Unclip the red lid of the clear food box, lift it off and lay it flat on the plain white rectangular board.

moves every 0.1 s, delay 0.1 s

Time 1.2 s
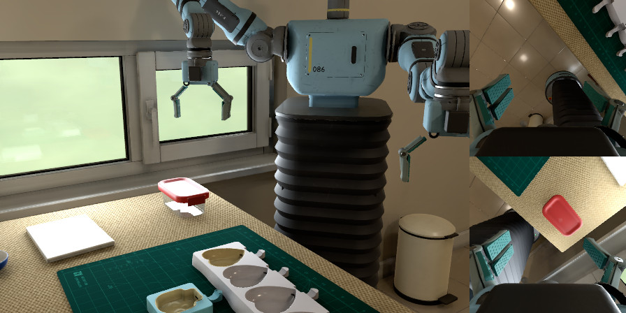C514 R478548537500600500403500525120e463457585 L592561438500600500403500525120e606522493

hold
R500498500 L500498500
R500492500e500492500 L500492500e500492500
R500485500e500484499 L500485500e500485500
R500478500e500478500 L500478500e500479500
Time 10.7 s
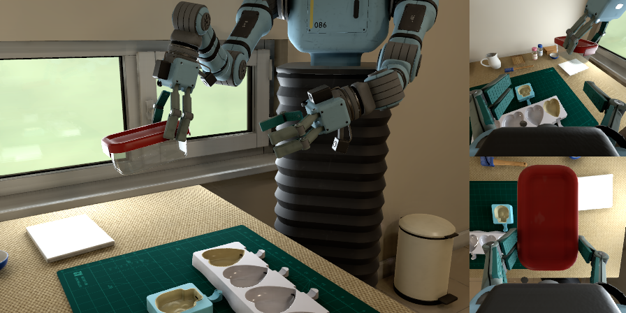C514 R464543474474596487453500588097e496514533 L512542452406533495493495600120e593511508

R531484477500518499500 L495502512
R535484478499517499500 L499500504500502502500
R541485480499517498500
R546487481499518498500 L501500500500500500500
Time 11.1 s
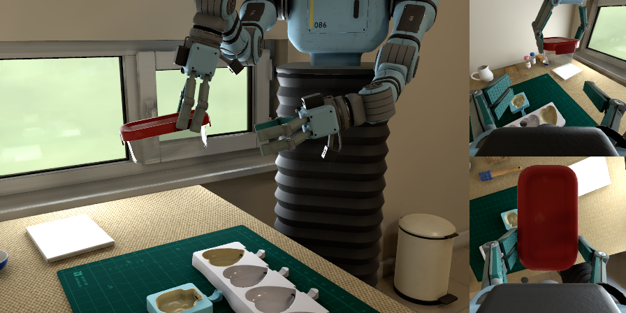C514 R477536464473596495479499598097e506501522 L510543457403526501501500600120e592511508

R550490486499513498500
R552492490499508498500
R547496495499504499500
R540498498
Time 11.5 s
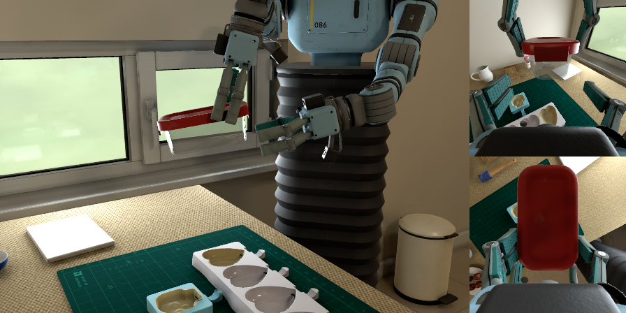C514 R497531458474596500499499600097e517488516 L510543457403526501501500600120e592511508

R528500499
R519500500
R510501500
hold
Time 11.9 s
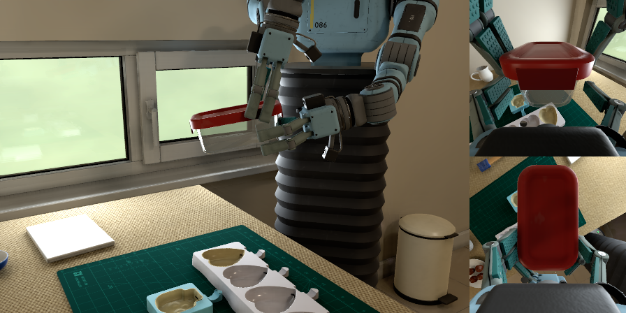C514 R510531457474596500501500600097e524486516 L510543457403526501501500600120e592511508

hold
L500499501500500500460
R500499501 L500499501500500500460
L500500500500500500460
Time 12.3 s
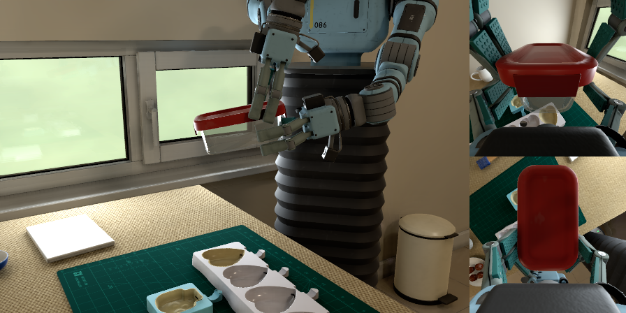C514 R511531457474597500500500600097e525486516 L510543457403526501501500600117e592512508

L500500500500500500460
L501499500500500500460
L500499501500500500490
L500500501500500500490
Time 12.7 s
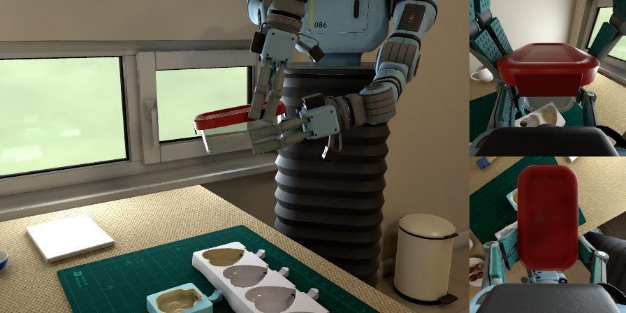C514 R511531457474597500501500600097e525486516 L510543457403526501501500600076e592511508

L500500501500500500490
hold
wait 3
R499496500
R499493500
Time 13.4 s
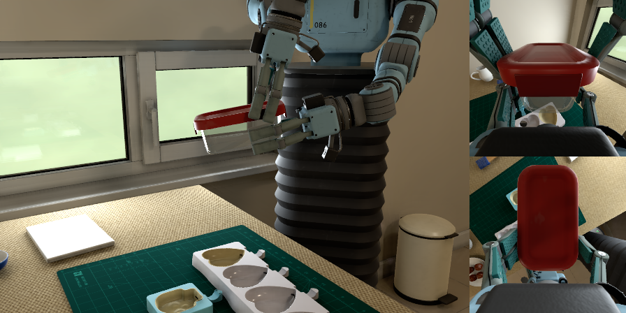C514 R511531457474597501500500600097e525486516 L510543457403526500500500600076e592512508

R498489500
R498488500
R498485500
R498485501
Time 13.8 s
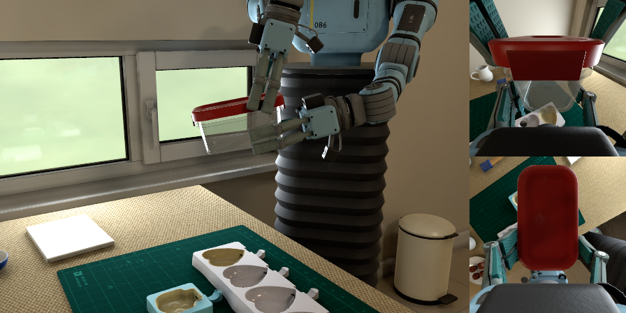C514 R510526457474597500500500600097e524484516 L510543457403526501500500600076e592512508

R498490501
hold
hold
hold
R488499500500498500500
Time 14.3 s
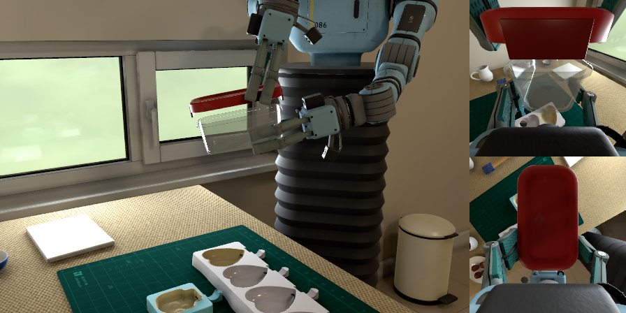C514 R510523457474597500501500600097e524482515 L510543457403526500500500600076e592512508

R474499500500496501500
R459500502499491502500
R450501503499487503500
R446503506499484503500
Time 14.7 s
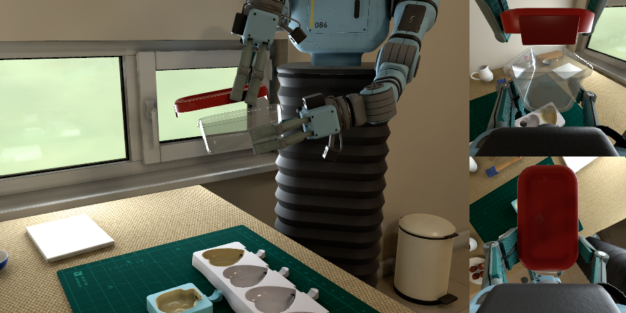C514 R500523457473596498493501600097e519485516 L510543457403526500500500600076e592512508

R447505508500482504500
R450505509499482504500
R454506510499482504500
R455506512499482504500
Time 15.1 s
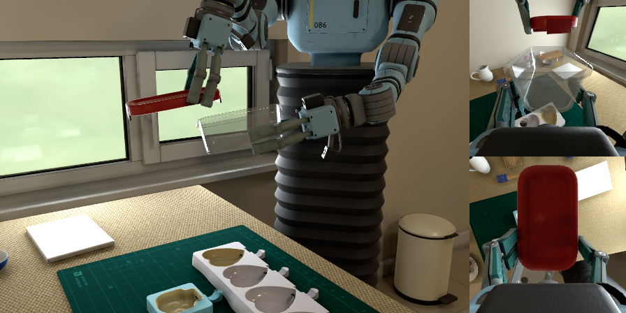C514 R478525460472595489468501595097e506494519 L510543457403526500500500600076e592512508

R458507512499482504500
R459507513499482504500
R460508514499482504500
R461508516499482503500
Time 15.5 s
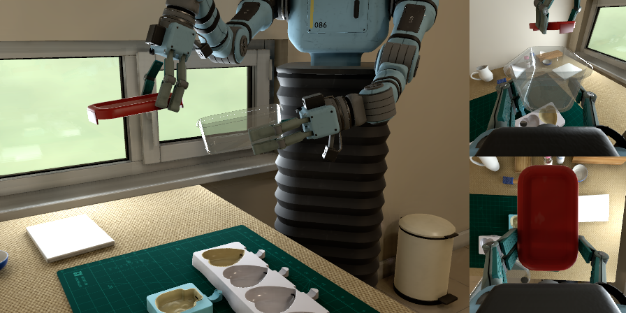C514 R459528465471594479443501582097e494502527 L510543457403526500500500600076e592512508

R462509516499481503500
R463509518498481503500
R463509519498482503500
R464509520498482503500
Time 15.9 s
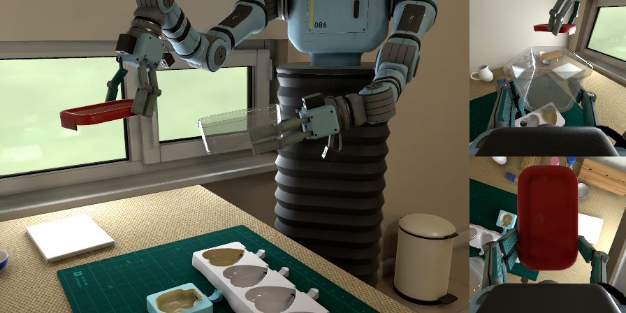C514 R443532472475592470422499563097e480506537 L510543457403526500500500600076e592512508

R463511522499481503500
R463511524498481502500
R464512525498482502500
R463512528498482503500
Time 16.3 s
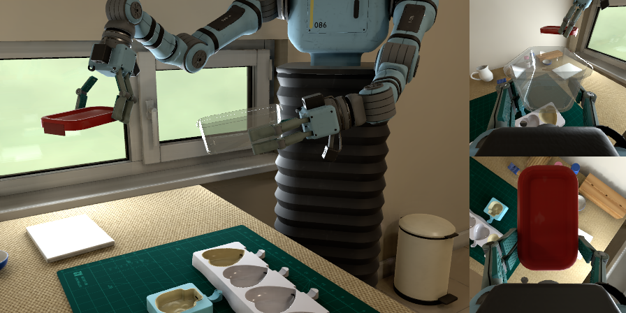C514 R427536481482591462408498539097e468506550 L510543457403526500500500600076e592512508

R463513531498483503500
R462513535498483502500
R464514536499485502500
R470512532499488502500
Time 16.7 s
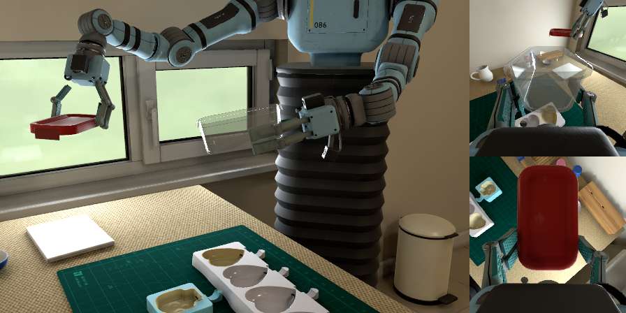C514 R412542493490589455401496513097e459501561 L510543457403526500500500600076e592512508

R479509524500492502500
R489505514
R498501504501499501500
R501500500
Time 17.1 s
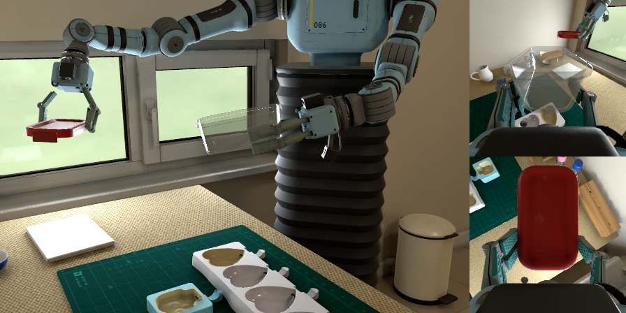C514 R402546504495588453400494499097e456496563 L510543457403526500500500600076e592512508

hold
hold
hold
R501503501 L500502500e500501498
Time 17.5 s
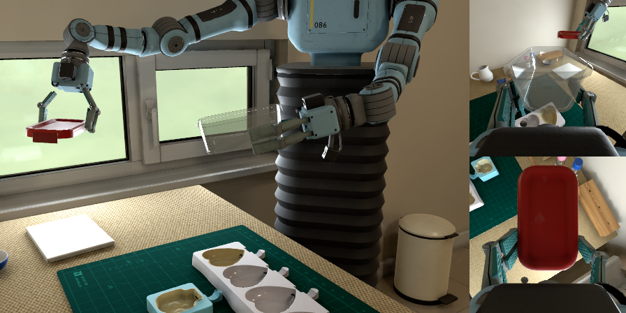C514 R402546504494588454400493499097e456496563 L510543457403526500500500600076e592512508

R501508501e500508501 L500507500e500506498
R500513500e500514500 L501514500e500514499
R500518499e500518499 L501519500e500519499
R500523500e500521499 L500523500e500518497
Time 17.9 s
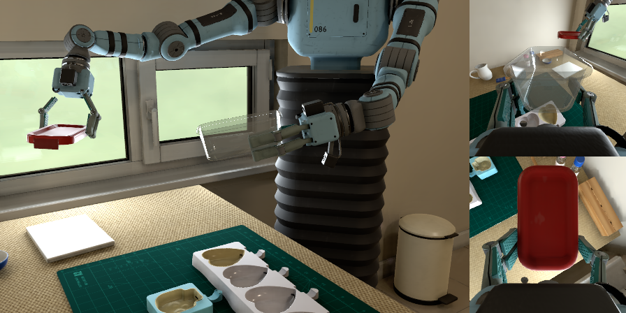C514 R402550504495588453400493499097e456499563 L510547457403526500500500600076e592514508

R500524500e500522500 L500524500e500515495
R500521500e500521500 L500522499e500515497
R501519500e500520500 L500519499e500518498
R501520500e500520500 L501519500e500519499
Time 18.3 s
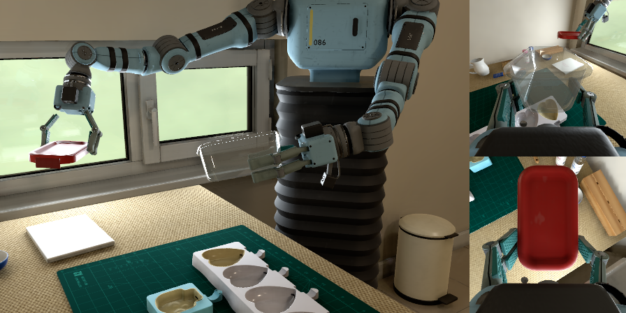C514 R402560504494588454400493499097e456508563 L510557457403526501501500600076e592521507

R501519500e500519500 L501519500e500519499
R500517500e500519500 L500518500e500520500
R500519501e500520500 L500520500e500520499
R500519501e500520500 L500519500e500520500
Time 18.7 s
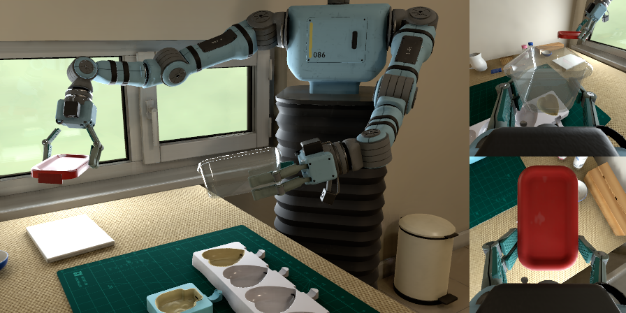C514 R402568504494588454400493499097e456516563 L510565457403526501501500600076e592529507

R500519500e500520500 L501519500e500521500
R500518500e500520500 L500518501e500522501
R501519500e500520500 L500519500e500519500
R501519500e500520501 L500519500e500520500
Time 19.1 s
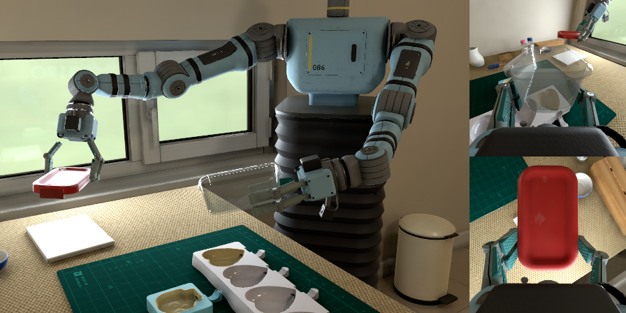C514 R402577504494588454400493499097e456524563 L510574457403526501501500600076e592538507

R500519500e500520500 L501519500e500521500
R500520500e500520500 L501520500e500520499
R500519500e500520500 L501519500e500520500
R501519500e500520501 L500519500e500520500
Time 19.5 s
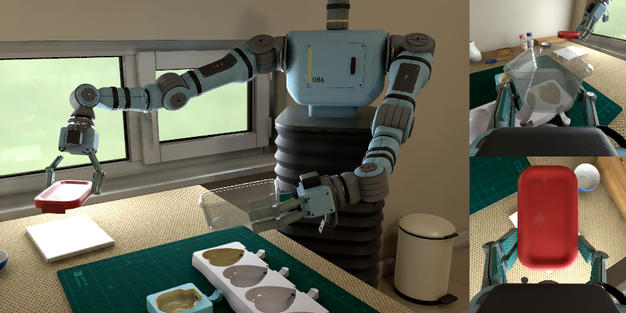C514 R402585504495588453400493499097e456533563 L510582457403526501500500600076e592547507

R500518501e500520501 L500518501e500520500
R500518501e500519500 L500518501e500520500
R500516500e499518500 L500517500e500521501
R501513500e499519501 L501513500e500525503
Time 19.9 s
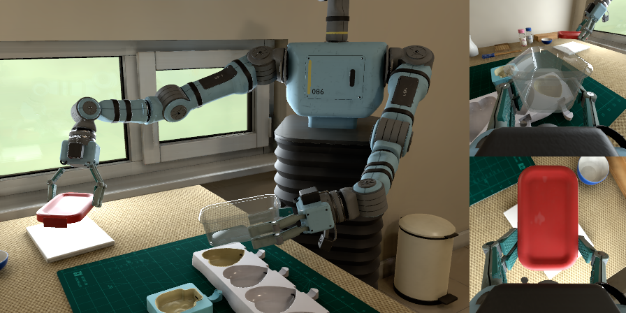C514 R402593504495588454400493499097e456541563 L510590457403526501501500600076e592555507

R501508500e499513501 L501507500e500518503
Re500505500 Le500507501
hold
hold
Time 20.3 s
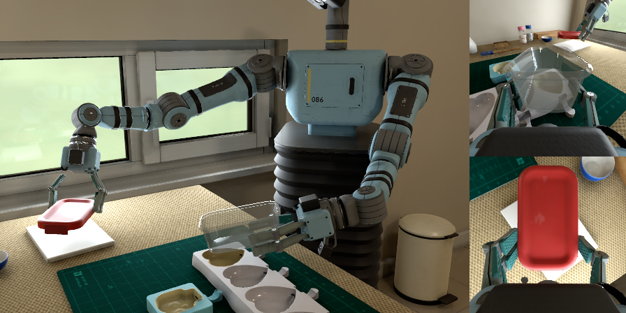C514 R402596504495588454400493499097e456546563 L510593457403526501500500600076e592562508

hold
R500500500
R500504500
R500515499
R500522498
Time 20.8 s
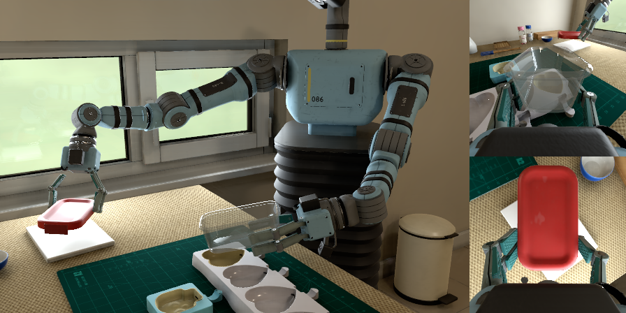C514 R402597504495588454400494499097e456546563 L510593457403526500500500600076e592562508

R500519498
R499512500500500500523
R500505500
hold
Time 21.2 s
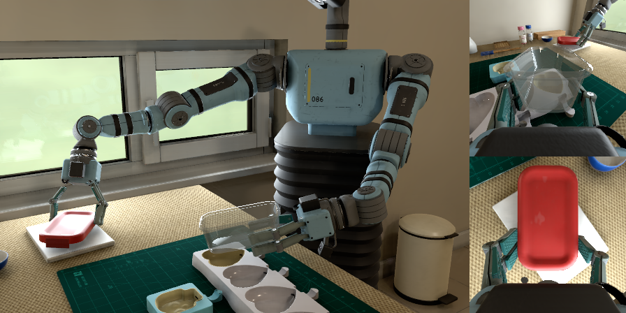C514 R402605503495588453400494499097e457544559 L510593457403526500500500600076e592562508

hold
hold
hold
hold
hold
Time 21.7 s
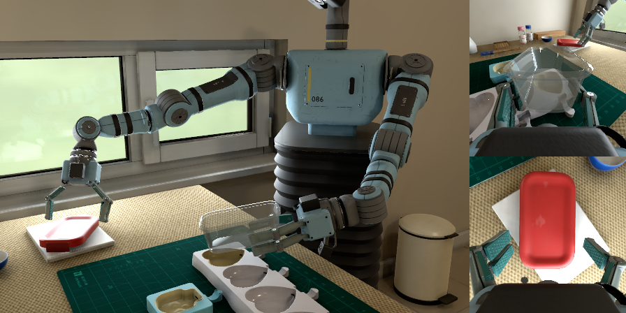C514 R402605503495588453400494499120e457544559 L510593457403526500500500600076e592562508

R500499500
R500496500e500501503 L500496500e500495499
R500491500e500497504 L500490500e500490499
R500485501e500488502 L500484501e500484500
R501480501500500500500e500482501 L501480501e500481501
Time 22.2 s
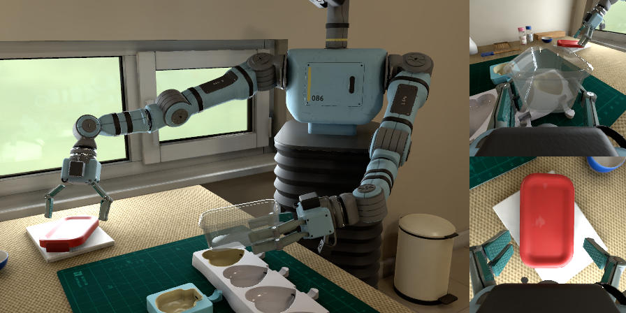C514 R402603503495588453400494499120e457543559 L510591457403526501501500600076e592560508

R501475500e500481502 L501476501e500480502
R501473500e500480503 L501473501e500481502
R501475501e500479502 L500475501e500480501
R500476500e500478501 L500476501e500478500
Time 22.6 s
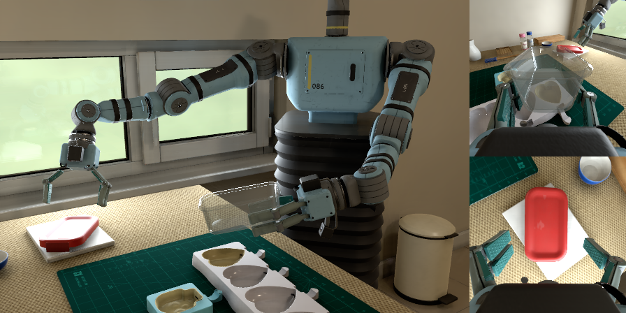C514 R402593503495588453400494499120e457535560 L510581457403526500500500600076e592552509

R500478500e500478500 L500477500e500478500
R500480500e500478499 L501479500e500478499
R501480500e500479500 L501480501e500479499
R500477500e500478500 L501478500e500477500
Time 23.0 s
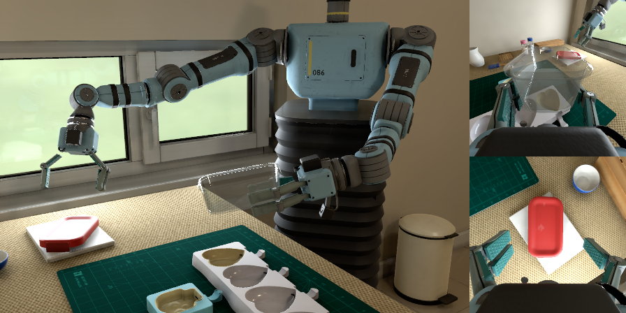C514 R402583503495588453400494499120e457526560 L510572457403526501500500600076e592543509

R500477501e500478500 L500477500e500477499
R500478501e500479500 L500477500e500478500
R501478500e500479500 L500478501e500479500
R501479500e500479500 L501479501e500478500
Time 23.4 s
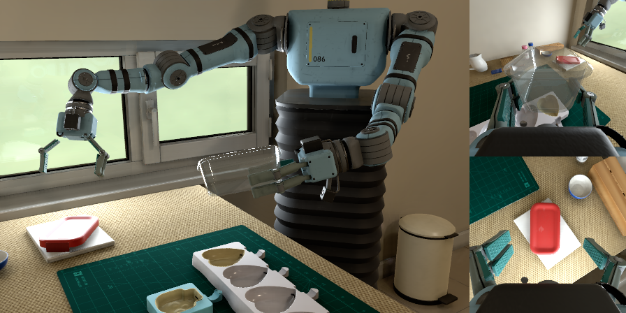C514 R402574503495588453400494499120e457516560 L510562457403526500500500600076e592534509

R501478500e500478500 L501478501e500477499
R500476500e500476500 L501476500e500476499
R500477500e500477499 L500477500e500477499
R500479500e500478499 L500479500e500478499
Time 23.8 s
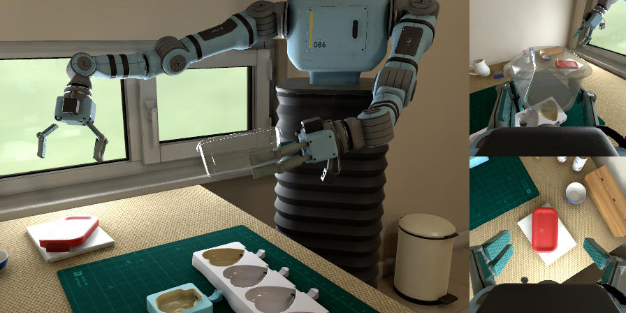C514 R402564503495588453400494499120e457507560 L510553457403526501501500600076e592524509

R500481500e500480500 L500480501e500479499
R500483500e501479499 L501483501e500477498
R501487500e501480497 L501487500e500477497
R501493500e501488498 L501493500e500486497
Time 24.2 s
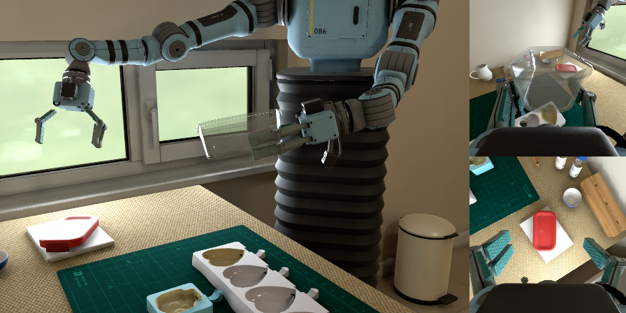C514 R402556503495588453400494499120e457498560 L510544457403526501501500600076e592515509

Re500497499 L501498500500500500500e500497499
hold
hold
hold
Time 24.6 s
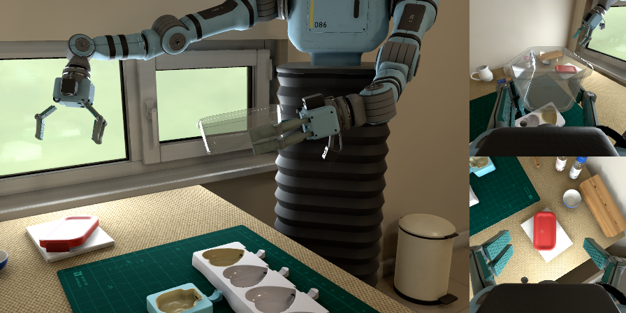C514 R402555503495588453400494499120e457495559 L510543457403526501501500600076e592511508

R501498499500501500500
R506495491500504500500
R514490481501507499500
R522486472501511499500
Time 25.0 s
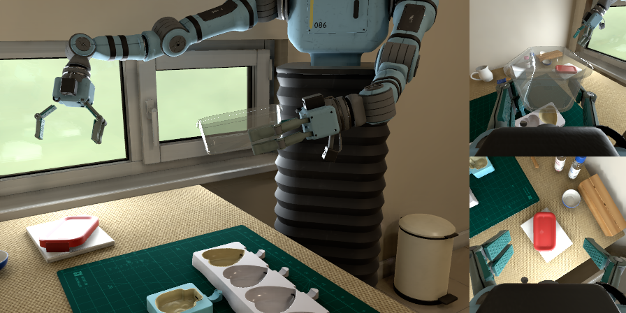C514 R403554502494588453400494502120e458497560 L510543457403526501501500600076e592512508

R528483466501515498500
R532482465501518498500
R531483469501518498500
R531483473500518498500
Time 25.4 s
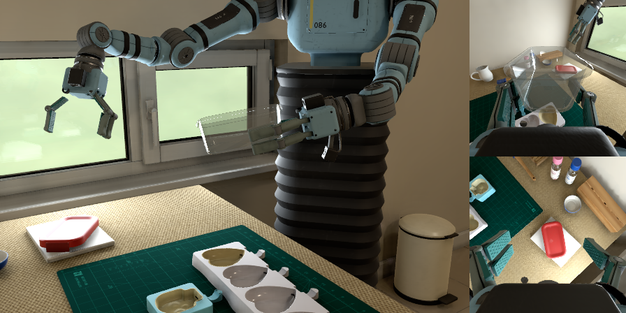C514 R414547489486590458403495523120e463504556 L510543457403526501501500600076e592512508

R531483475500518498500
R530485478501518497500
R530486478501518497500
R531487480501518497500
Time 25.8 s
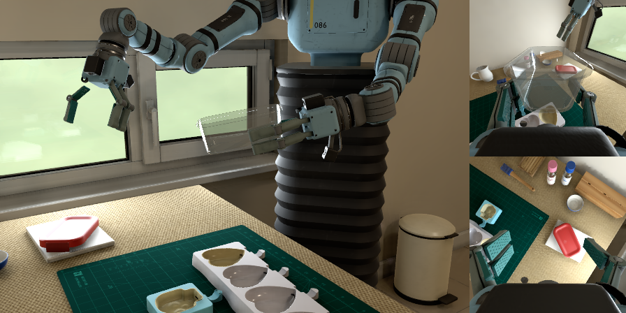C514 R426541478477590464412498548120e471507547 L510543457403526501501500600076e592512508

R531487481502518498500
R531487483502518498500
R532487485501518497500
R534488485501518497500
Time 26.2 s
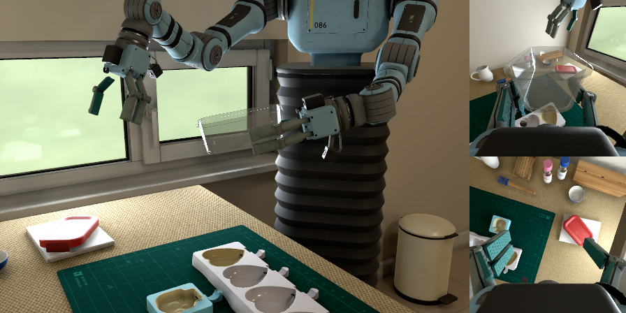C514 R439535470472592472429499570120e481504536 L510543457403526501501500600076e592512508

R534489486501518497500
R535489487501518497500
R536489488501518497500
R538490489501517498500
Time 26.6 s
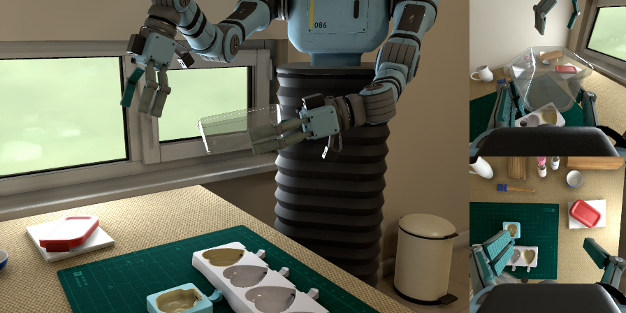C514 R453531464469593482451501587120e492499526 L510543457403526501501500600076e592512508

R540491490501518497500
R542491491501518497500
R546492492501518497500
R549494494501517497500
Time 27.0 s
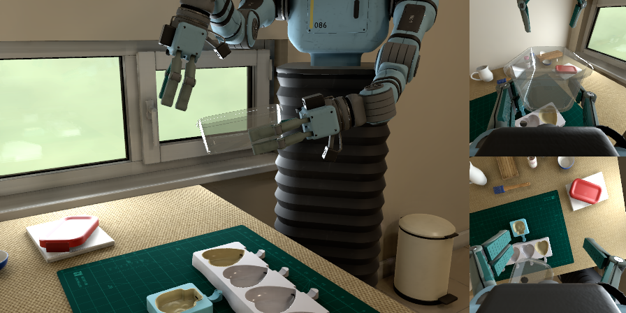C514 R470527459469595492476501597120e503491519 L510543457403526501501500600076e592512508

R550496496500516497500
R544497498500511497500
R533499500500506497500
R518500500
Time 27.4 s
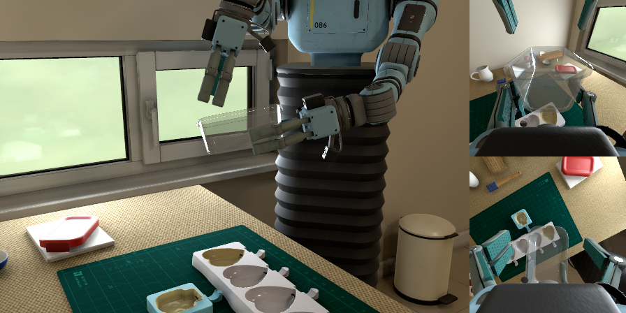C514 R490525457470595499498500600120e514484516 L510543457403526501501500600076e592512508

R505500500500501499500
hold
R499500501
hold
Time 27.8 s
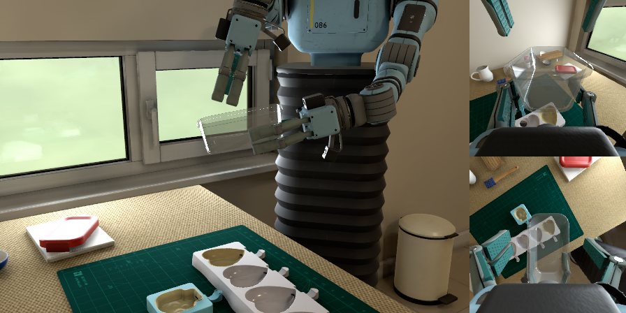C514 R495525457471596500501500600120e516483515 L510543457403526501501500600076e592512508

hold
R504513500
R506526500
R505525500
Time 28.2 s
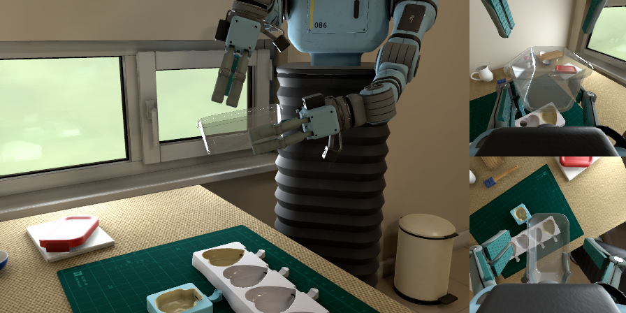C514 R495527457472596500501500600120e516484516 L510543457403526501501500600076e592512508

R502516500
R501508500
hold
hold
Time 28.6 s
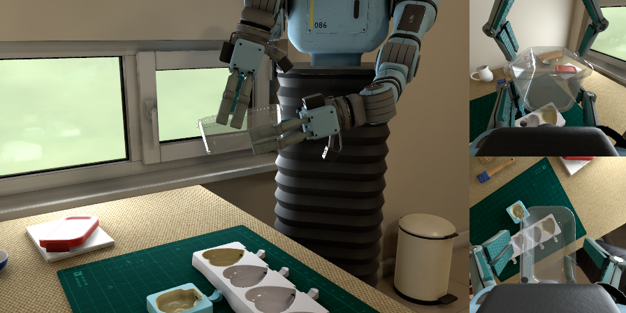C514 R496535457472596500501500600120e517488516 L510543457403526501501500600076e592512508

R500499500500500500460
R500500500500500500460
R500500500500500500460
R500500500500500500460
